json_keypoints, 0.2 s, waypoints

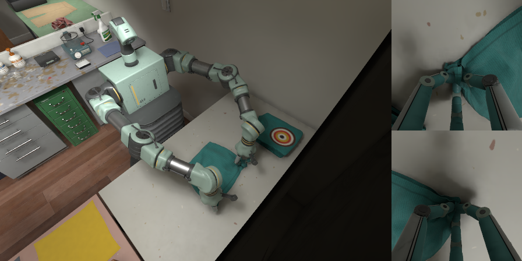R 689 -124 12, 6 5 -100, 1 -100 -5, 0, tips 0 -13 143, 4 3 143, -5 1 142. L 647 121 13, 0 -13 -99, 0 -99 13, 2, tips 0 12 143, 6 -5 141, -6 -4 141. Base. Camera 889 -347 901, -48 39 -78, 69 72 -6
{"right": {"points": [682.5, -129.8, 131.8, 689.3, -114.3, 12.6, 689.4, -134.3, 11.7], "thumb": [0.0, -13.2, 143.0], "index": [3.9, 2.7, 142.6], "middle": [-5.1, 0.9, 142.2]}, "left": {"points": [646.3, 136.1, 132.1, 646.6, 110.1, 14.4, 646.5, 131.6, 11.7], "thumb": [0.0, 11.9, 143.2], "index": [6.1, -4.7, 141.3], "middle": [-6.0, -3.5, 141.3]}, "base": [0.0, 0.0, 0.000]}

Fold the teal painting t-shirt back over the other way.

{"right": {"points": [683.2, -129.2, 130.4, 689.2, -99.6, 11.9, 689.5, -146.1, 9.5], "thumb": [0.0, 9.0, 128.8], "index": [-24.4, -14.1, 116.2], "middle": [23.4, -13.6, 116.4]}, "left": {"points": [646.7, 136.9, 131.1, 646.4, 99.5, 15.3, 646.2, 139.3, 9.5], "thumb": [0.0, -10.6, 128.6], "index": [-18.7, 11.1, 119.6], "middle": [19.0, 10.8, 119.7]}, "base": [-0.3, -0.1, 0.000]}
